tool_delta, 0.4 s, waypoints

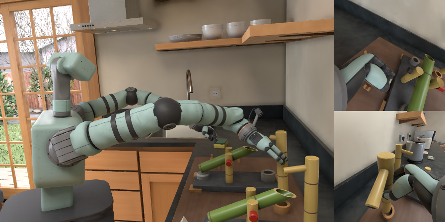R 344 340 891, 72 70 -3, -4 0 -100, 26, tips 13 19 104, 17 58 105, 3 58 105. L 183 383 1242, 20 53 -83, -83 -36 -43, 0, tips 18 -37 67, 15 -40 104, 5 -37 63. Base. Camera 538, -1 18 98, 100 6 0

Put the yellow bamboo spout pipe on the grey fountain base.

R510497495503500498485t501511498i500493498m500496499 L500500500t500500500i500501501m500500500 B500500500
